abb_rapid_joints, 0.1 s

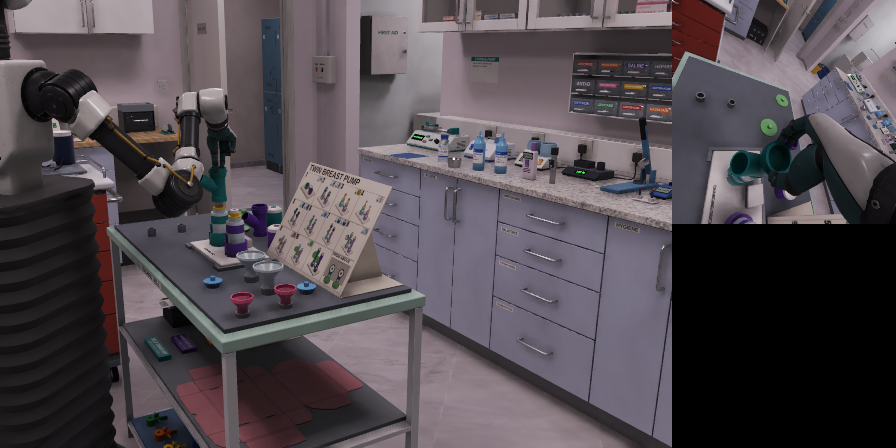R joints 21 36 122 47 -97 4, 470 -305 268, 1 1 -100, 94 34 2, 42, tips 15 17 124, 25 73 125, 6 75 125, -10 42 56, -22 41 51. Torso joints 427. Base. Camera -1268 -1285 613, 91 32 -26, 33 -94 0
MoveAbsJ [20.9,36.0,122.5,46.6,-97.1,4.5], vmax, fine, tool0;
g_MoveTo 42.2;
Set_thumb [15.2,16.9,124.4];
Set_index [24.9,73.2,125.4];
Set_middle [6.5,74.9,125.5];
Set_ring [-10.0,42.3,56.3];
Set_little [-21.7,41.4,50.9];
Set_torso [427.5];
Set_base [0.0,0.0,0.0];

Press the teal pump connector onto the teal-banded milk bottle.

MoveAbsJ [19.8,35.6,122.3,45.8,-96.0,3.9], vmax, fine, tool0;
g_MoveTo 27.2;
Set_thumb [18.3,46.0,117.4];
Set_index [22.7,58.1,122.1];
Set_middle [6.0,59.1,120.3];
Set_ring [-10.1,42.6,56.2];
Set_little [-21.3,41.4,50.8];
Set_base [0.2,0.2,0.0];
